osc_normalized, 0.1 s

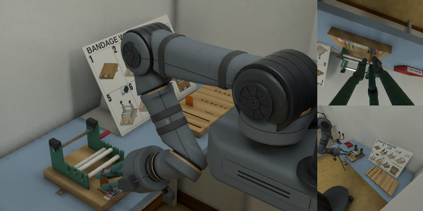R 458 132 64, 82 0 -58, -50 50 -71, 21. Base. Camera -183 723 766, 54 -68 -49, -78 -62 0

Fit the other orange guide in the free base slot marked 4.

[-0.015, -0.033, 0.073, 0.000, 0.000, 0.000, 0.59, 0.000, 0.000, 0.000]
